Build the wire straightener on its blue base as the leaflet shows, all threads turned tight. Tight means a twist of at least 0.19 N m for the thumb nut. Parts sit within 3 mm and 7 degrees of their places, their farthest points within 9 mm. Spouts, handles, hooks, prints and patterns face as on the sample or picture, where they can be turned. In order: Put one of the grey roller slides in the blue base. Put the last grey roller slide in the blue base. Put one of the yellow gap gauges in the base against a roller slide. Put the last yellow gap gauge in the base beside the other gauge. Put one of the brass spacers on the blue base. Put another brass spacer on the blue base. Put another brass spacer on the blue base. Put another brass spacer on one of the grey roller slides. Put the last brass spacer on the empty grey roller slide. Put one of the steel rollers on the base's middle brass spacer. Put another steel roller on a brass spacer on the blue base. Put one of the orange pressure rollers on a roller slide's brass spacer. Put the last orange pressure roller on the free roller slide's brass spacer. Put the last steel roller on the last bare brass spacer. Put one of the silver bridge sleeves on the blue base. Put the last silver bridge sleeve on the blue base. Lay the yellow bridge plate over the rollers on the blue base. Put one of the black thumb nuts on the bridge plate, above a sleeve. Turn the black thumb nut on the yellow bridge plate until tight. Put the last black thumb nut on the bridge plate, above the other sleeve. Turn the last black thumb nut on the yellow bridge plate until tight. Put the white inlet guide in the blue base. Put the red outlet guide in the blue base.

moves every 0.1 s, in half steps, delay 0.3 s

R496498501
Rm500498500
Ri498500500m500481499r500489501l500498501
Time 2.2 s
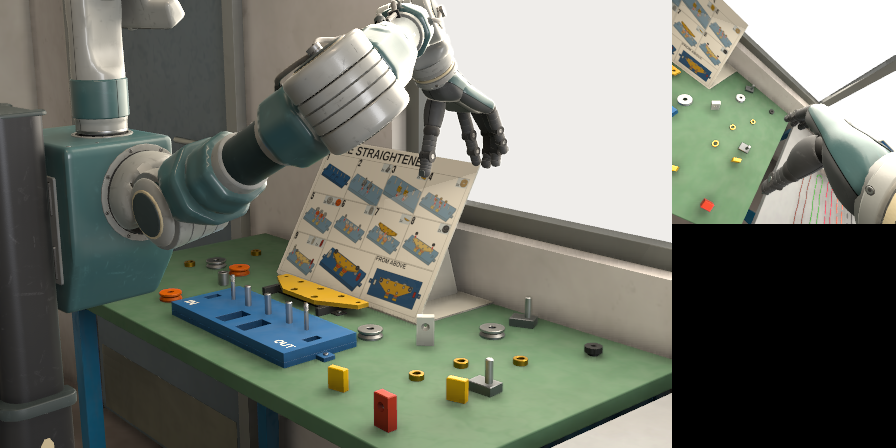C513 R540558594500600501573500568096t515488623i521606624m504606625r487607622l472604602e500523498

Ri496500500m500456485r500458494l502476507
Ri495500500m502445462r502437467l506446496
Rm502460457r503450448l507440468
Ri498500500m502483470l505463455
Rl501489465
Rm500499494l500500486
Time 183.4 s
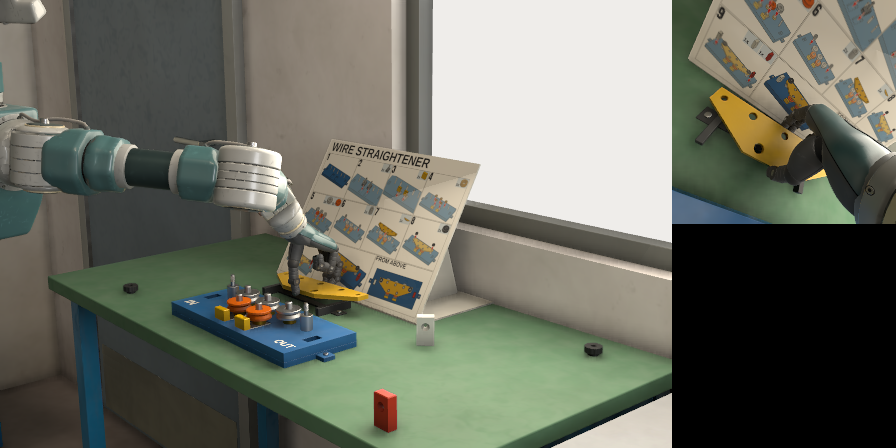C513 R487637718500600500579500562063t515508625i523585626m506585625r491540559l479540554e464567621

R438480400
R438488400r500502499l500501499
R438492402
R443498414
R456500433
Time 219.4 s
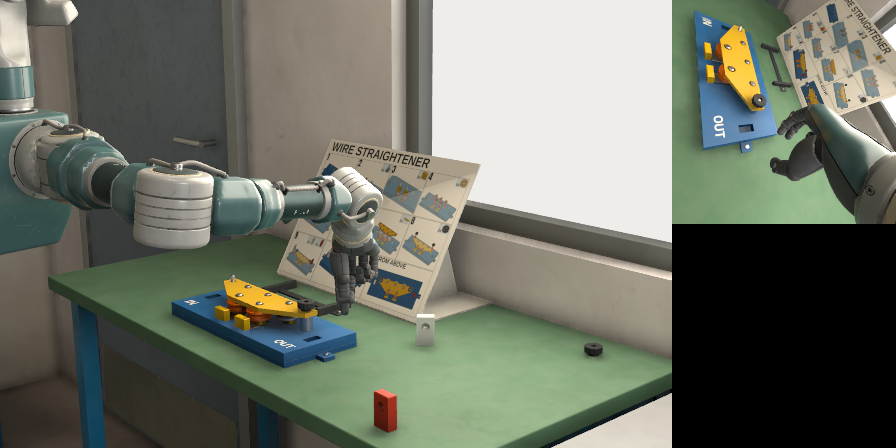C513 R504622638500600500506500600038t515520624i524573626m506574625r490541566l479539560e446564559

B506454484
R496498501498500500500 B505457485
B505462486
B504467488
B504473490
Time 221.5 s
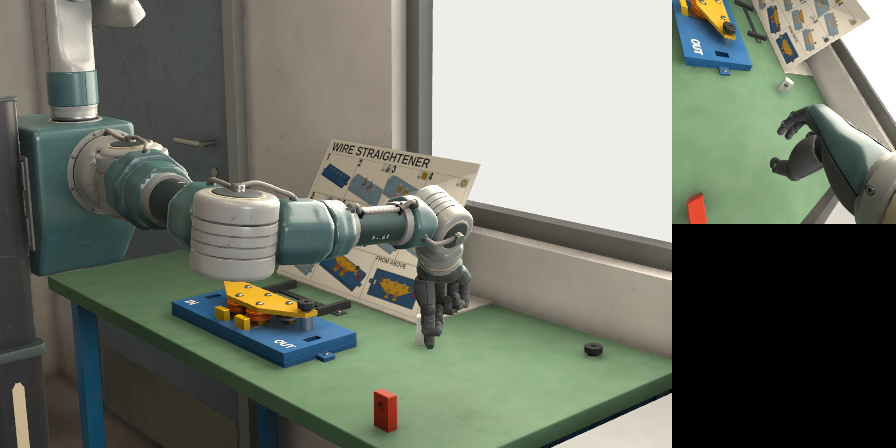C513 R534622598500600500519500598038t515520624i524573626m506574625r490541566l479539560e469564524

R570498544500540498500
R570500544500540498500
R568502544498538498500
R568504544498538500500
R568504544500540498500
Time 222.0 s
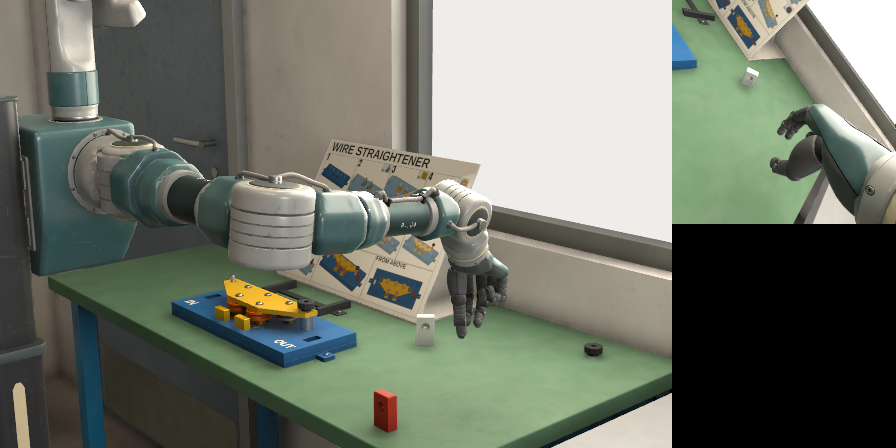C513 R549621608500600500546500589038t515520624i524573626m506574625r490541566l479539560e480563531

R569506542500540498500
R569506542500540498500e550496560
R569508542498540500500e549494566
R570508544498540498500e547496574
R568512544498540498500
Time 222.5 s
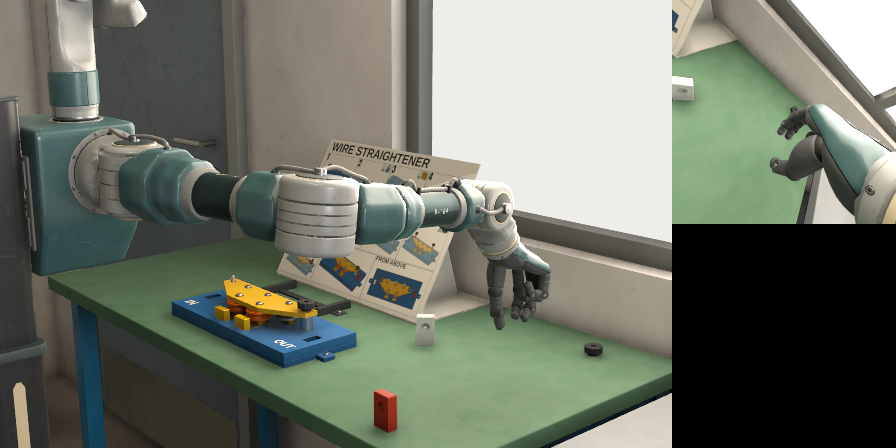C513 R568623618500600500573500568038t515520624i524573626m506574625r490541566l479539560e492563544

R568510544500540498500
R569512542500540498500
R569512542500538498500
R569516542498538500500
R565524541498536500500
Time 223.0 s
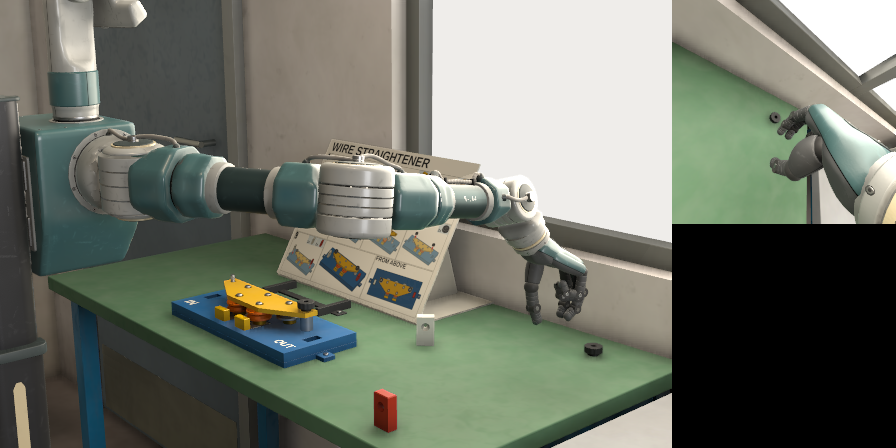C513 R586625629499600500592501539038t515520624i524573626m506574625r490541566l479539560e504563562

R555538537498532500500
R532548521500522498500
R509550506e502524548
R497534495e500516518
R497514497
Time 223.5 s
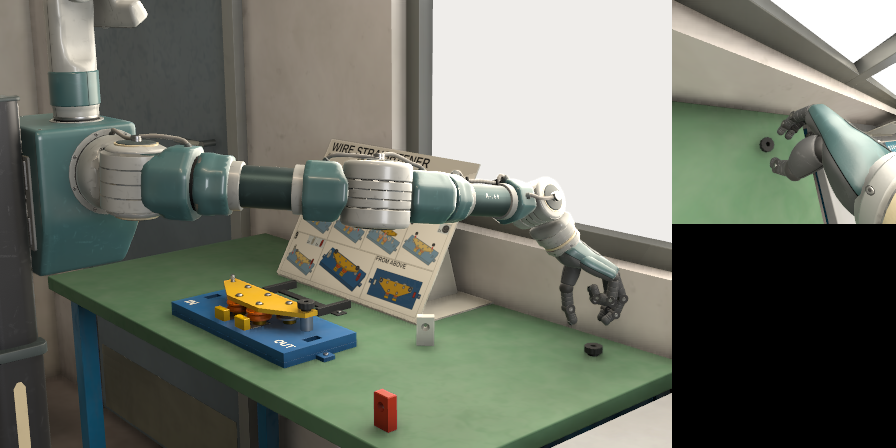C513 R603631639499600500600501509038t515520624i524573626m507574625r490541566l479539560e511568590

hold
hold
hold
hold
R494498499
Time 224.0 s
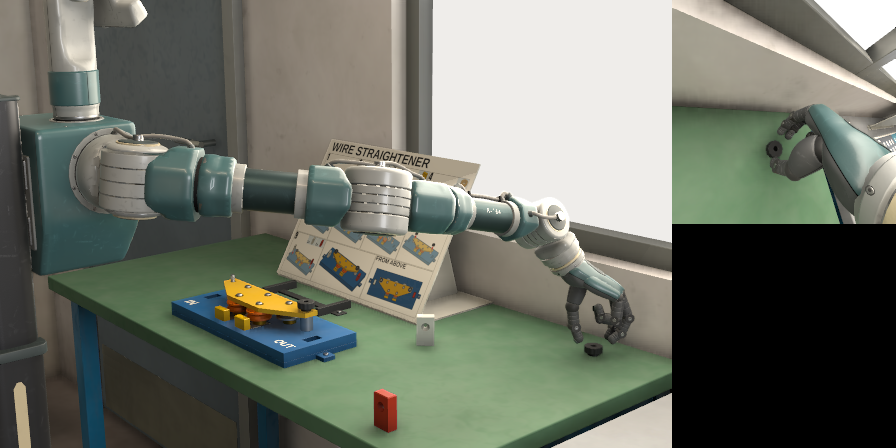C513 R605639640500600500600500505038t515520624i524573626m506574625r490541566l479539560e511571595

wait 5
R494496499
R492496498
hold
hold
hold
R496510501
